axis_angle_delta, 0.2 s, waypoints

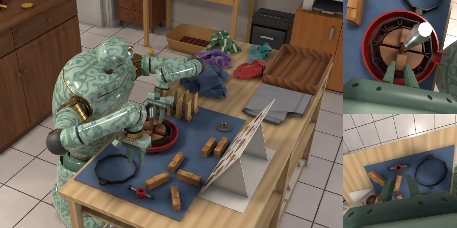R 536 -371 191, 0 0 -100, -100 0 0, 35. L 410 17 89, 0 -34 -94, -100 0 0, 24. Base. Camera 1235 -1454 1297, -37 73 -57, 89 46 1

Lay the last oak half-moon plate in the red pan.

right position: 0.0 0.0 0.0
left position: 0.0 0.0 -0.5; gripper: 0.0
base: 0.0 0.0 0.0
